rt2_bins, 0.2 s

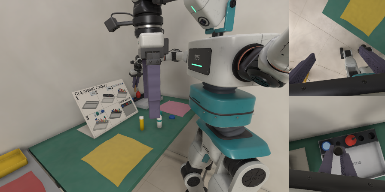R 416 -648 172, 19 -35 -92, -88 -48 0, 19. L 374 231 346, 0 0 -100, 0 -100 0, 128. Base. Camera 412 580 480, -6 -95 -32, -100 8 -5

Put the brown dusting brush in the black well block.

0 133 108 114 127 128 142 255 128 128 128 128 128 128 0 128 128 128
